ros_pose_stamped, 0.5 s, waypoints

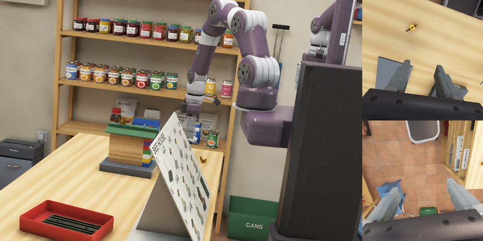R 346 -59 357, 0 0 -100, 0 100 0, 94. L 395 362 127, -1 2 -100, -100 2 1, 50. Base. Camera -1407 432 611, 97 -2 -24, 1 -99 10
right_pose: {position: {x: 0.3457, y: -0.0586, z: 0.3565}, orientation: {x: 0.000, y: -1.000, z: 0.001, w: 0.001}}
right_gripper: {position: 0.0940}
left_pose: {position: {x: 0.3947, y: 0.3618, z: 0.1270}, orientation: {x: -0.699, y: 0.715, z: 0.009, w: 0.002}}
left_gripper: {position: 0.0500}
base: {forward: 0.0000, left: 0.0000, turn_left: 0.000}

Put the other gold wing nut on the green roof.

right_pose: {position: {x: 0.3458, y: -0.0588, z: 0.3564}, orientation: {x: 0.000, y: -1.000, z: 0.000, w: 0.000}}
left_pose: {position: {x: 0.4263, y: 0.2941, z: 0.0607}, orientation: {x: -0.891, y: 0.455, z: 0.002, w: 0.005}}
base: {forward: -0.0001, left: 0.0000, turn_left: 0.000}
